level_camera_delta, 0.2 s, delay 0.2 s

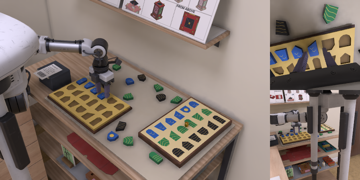R -139 863 1111, 0 100 0, 72 0 -70, 46. Base. Camera 1722, 0 61 79, 100 -1 0

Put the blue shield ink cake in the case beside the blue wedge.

R518497426500497500500 B500500500
